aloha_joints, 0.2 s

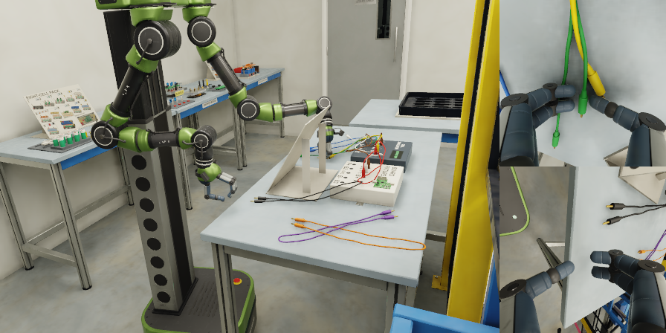R joints -1 -43 135 0 -99 2, 256 -219 896, 54 0 -84, 84 -1 54, 21, tips 0 -20 130, 12 18 131, -12 18 130. L joints 16 21 72 38 -92 95, 581 299 860, -6 2 -100, 33 -94 -3, 17, tips 0 17 128, 12 -18 131, -12 -17 130. Torso joints 704. Base. Camera 629 -1438 1505, -21 91 -36, 98 20 -7
[0.282, 0.358, 1.254, 0.667, -1.610, 1.666, 0.14, 0.000, 0.017, 0.128, 0.012, -0.018, 0.131, -0.012, -0.017, 0.130, -0.024, -0.757, 2.363, 0.005, -1.730, 0.033, 0.17, 0.000, -0.020, 0.130, 0.012, 0.018, 0.131, -0.012, 0.018, 0.130, 0.704, 0.000, 0.000, 0.000]

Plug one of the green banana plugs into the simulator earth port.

[0.282, 0.360, 1.240, 0.662, -1.604, 1.663, 0.16, 0.000, 0.020, 0.131, 0.012, -0.018, 0.131, -0.012, -0.017, 0.131, -0.026, -0.755, 2.364, 0.005, -1.733, 0.036, 0.17, 0.000, -0.020, 0.130, 0.012, 0.018, 0.131, -0.012, 0.019, 0.130, 0.704, 0.000, 0.000, 0.001]
